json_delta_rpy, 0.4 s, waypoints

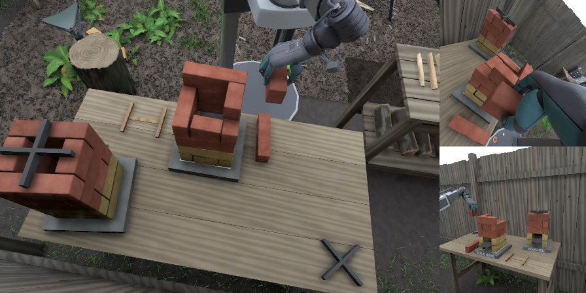R 577 -221 403, -1 1 -100, -29 -96 0, 45, tips 15 16 122, 22 75 123, 4 76 123, -13 76 119, -28 94 103. Base. Camera 1034 -498 990, -42 12 -90, 18 98 4

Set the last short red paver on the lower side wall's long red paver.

{"arm": {"position": {"x": -14.1, "y": -156.9, "z": 48.6}, "rotation": {"roll": -0.2, "pitch": 0.0, "yaw": -1.8}, "grip": 0.32, "thumb": {"thumb_x": -0.1, "thumb_y": 26.1, "thumb_z": -7.0}, "index": {"index_x": -0.4, "index_y": -14.7, "index_z": -2.1}, "middle": {"middle_x": -0.3, "middle_y": -8.7, "middle_z": -2.1}, "ring": {"ring_x": 0.6, "ring_y": -3.3, "ring_z": -0.7}, "little": {"little_x": 0.1, "little_y": 0.0, "little_z": 0.5}}, "base": {"forward": 0.0, "left": 0.2, "turn_left": 0.0}}
